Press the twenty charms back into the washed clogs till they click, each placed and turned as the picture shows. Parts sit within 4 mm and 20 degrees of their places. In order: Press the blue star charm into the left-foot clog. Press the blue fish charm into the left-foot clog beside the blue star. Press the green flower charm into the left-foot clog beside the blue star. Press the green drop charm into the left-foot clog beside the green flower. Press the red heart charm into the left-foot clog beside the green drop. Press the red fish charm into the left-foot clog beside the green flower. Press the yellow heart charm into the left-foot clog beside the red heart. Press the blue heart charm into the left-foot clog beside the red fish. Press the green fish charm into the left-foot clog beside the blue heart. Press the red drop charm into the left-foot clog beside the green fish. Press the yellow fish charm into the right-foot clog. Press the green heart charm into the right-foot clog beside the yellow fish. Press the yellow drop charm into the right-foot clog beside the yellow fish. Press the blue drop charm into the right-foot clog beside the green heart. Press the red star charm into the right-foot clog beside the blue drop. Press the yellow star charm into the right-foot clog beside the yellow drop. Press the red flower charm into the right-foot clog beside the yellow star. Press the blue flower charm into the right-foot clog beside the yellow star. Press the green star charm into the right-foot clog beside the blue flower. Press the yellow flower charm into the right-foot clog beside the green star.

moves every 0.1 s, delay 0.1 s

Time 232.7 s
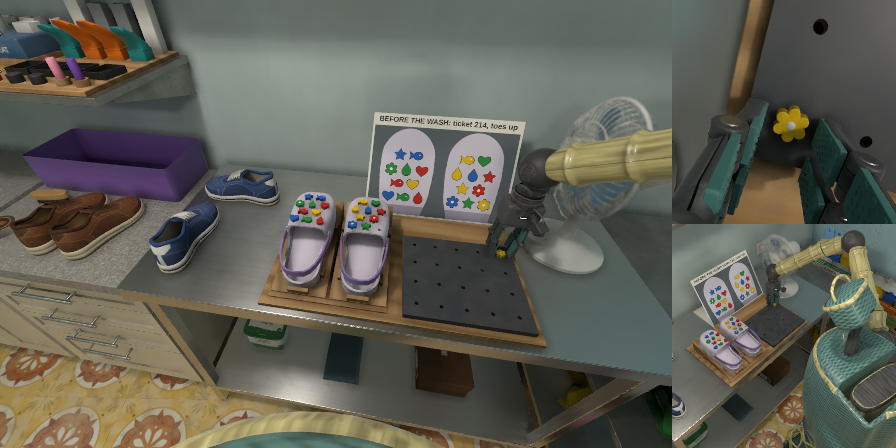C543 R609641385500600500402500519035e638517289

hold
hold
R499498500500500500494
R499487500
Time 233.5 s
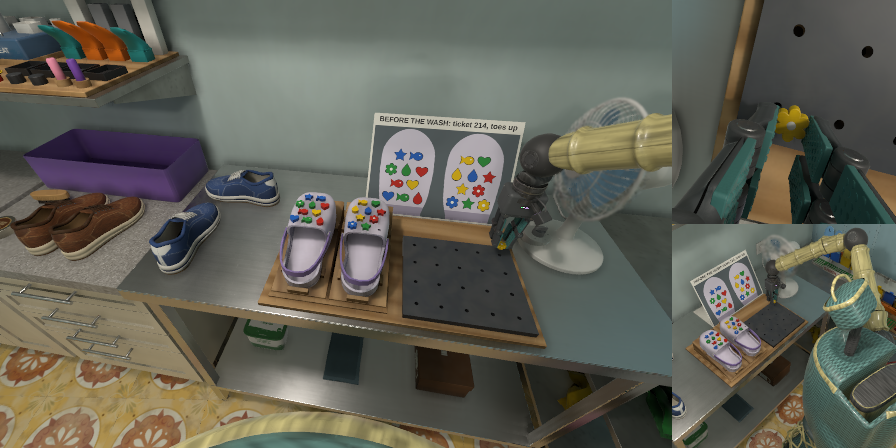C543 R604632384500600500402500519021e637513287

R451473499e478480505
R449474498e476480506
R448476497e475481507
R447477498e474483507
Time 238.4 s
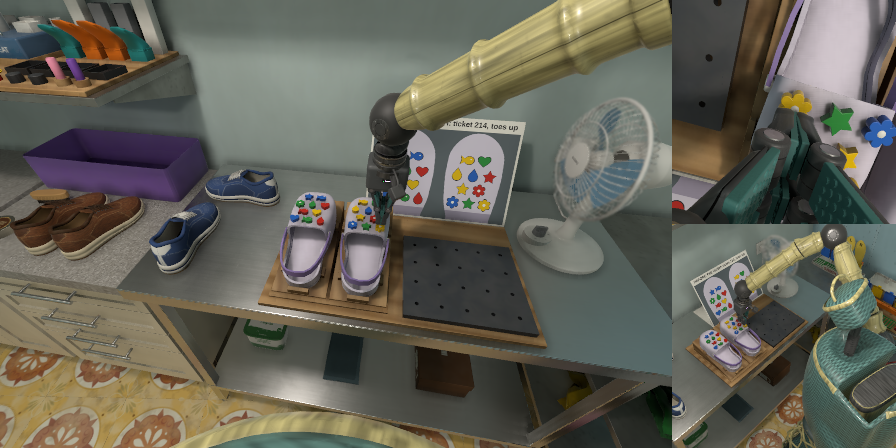C543 R527610381502599511402500518000e590487298

R500511500
R499514500
R499514500
R499503500e502502500
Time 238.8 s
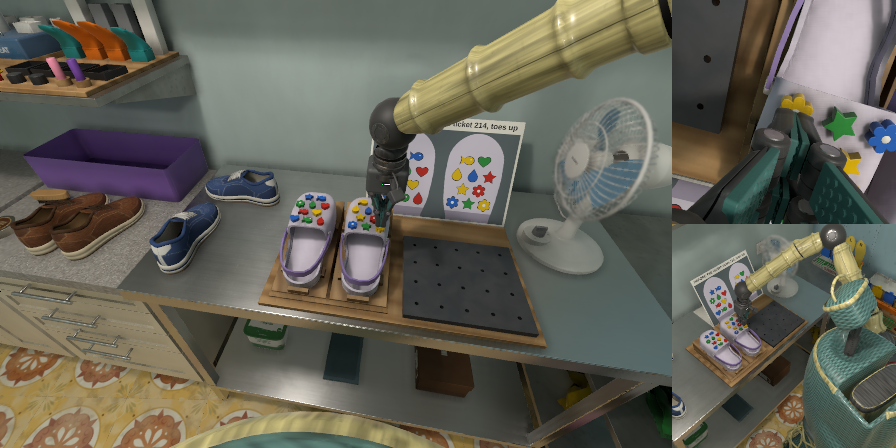C543 R527612382502599511402500518000e589488299

R499490500
R500488500
hold
R499498499
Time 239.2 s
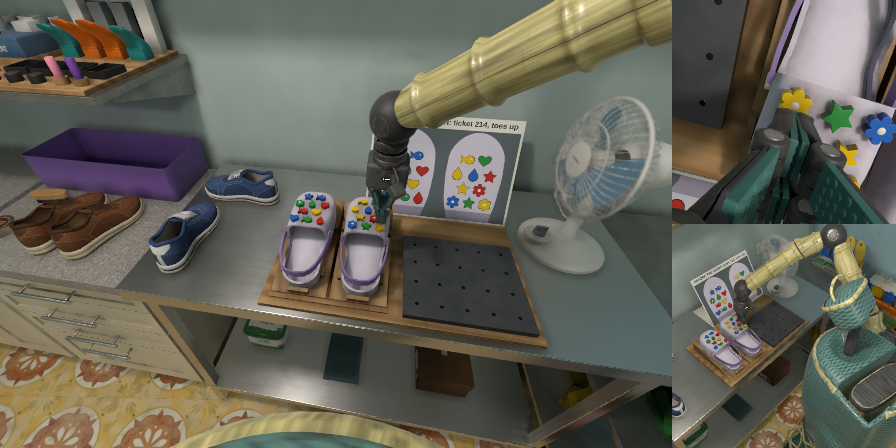C543 R527608381502599511402500518000e590487297

R500500501
hold
hold
R495481499494500501540
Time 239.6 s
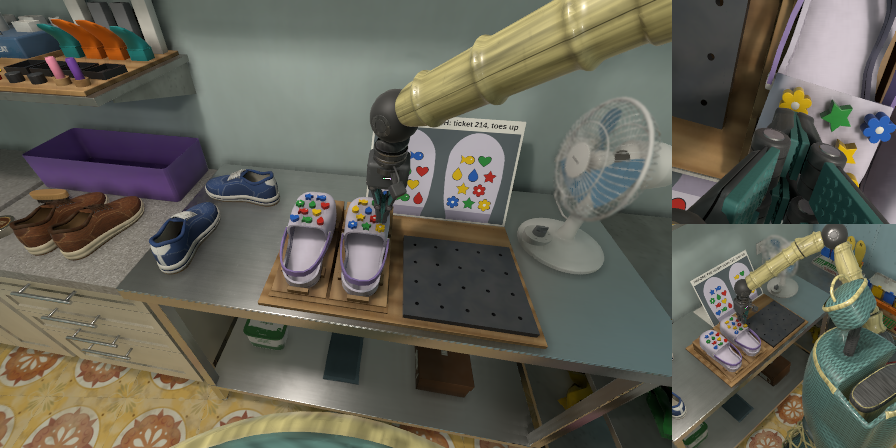C543 R527608381502599511402500518000e590487297

R489463498489500502540e509504501
R478454497492500502540e499497498
R469456496497500501540e486489495
R463461495499500500540e479487495
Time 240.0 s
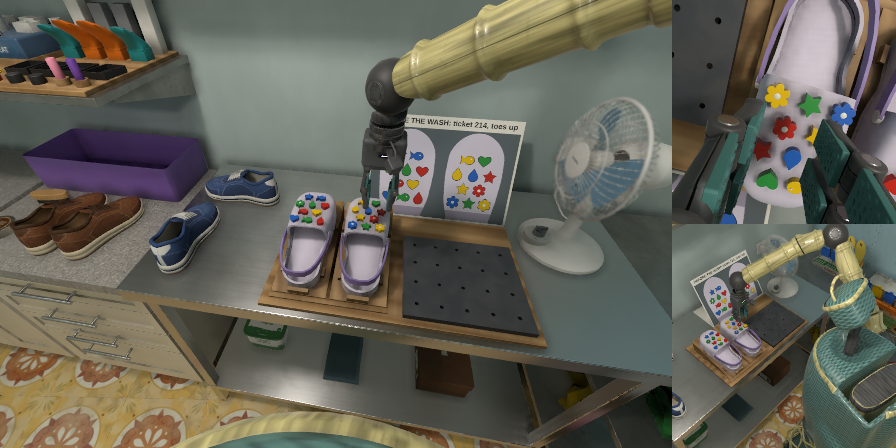C543 R522596380500600501402500518043e591487296

R463470495499500500540e478490497
R471480496500500500533e481493499
R479487497
R489493498
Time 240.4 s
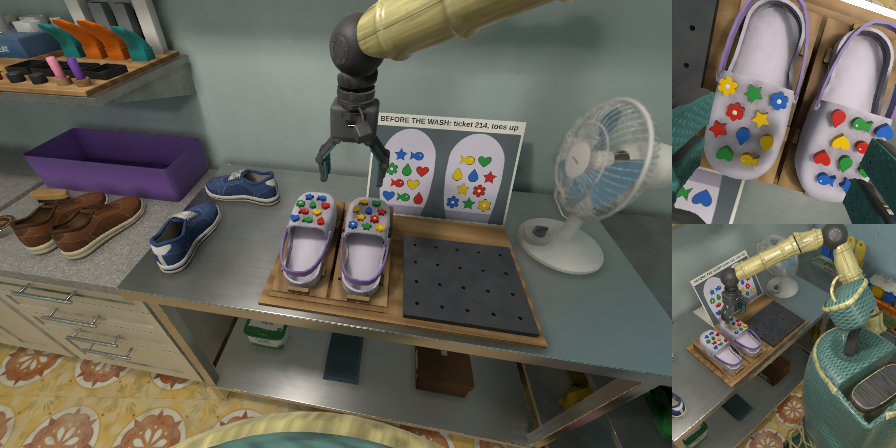C543 R506581378500600500402500518111e581481295

R496498499
hold
hold
hold
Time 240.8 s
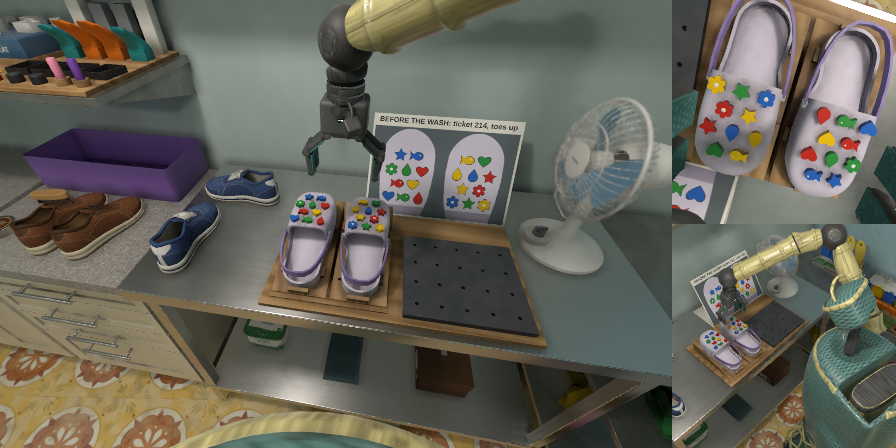C543 R504580378500600500402500518112e580481295

hold
hold
hold
hold
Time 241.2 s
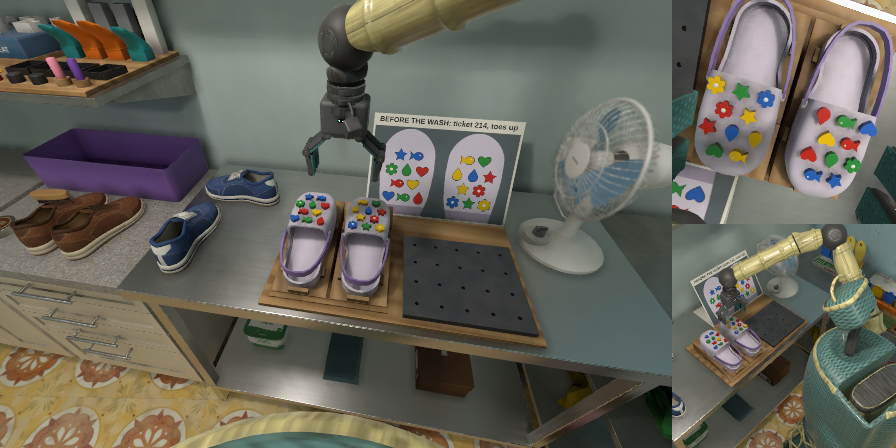C543 R504580378500600500402500518112e580481295

hold
hold
hold
hold
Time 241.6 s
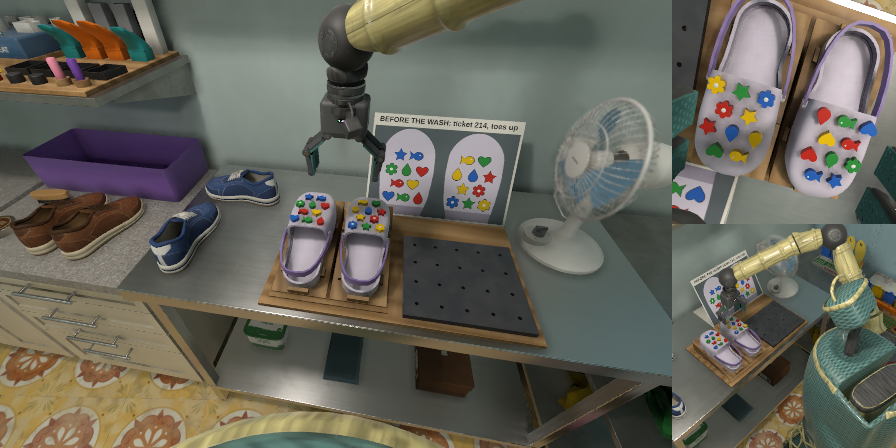C543 R505580378500600500402500518112e580481295

done
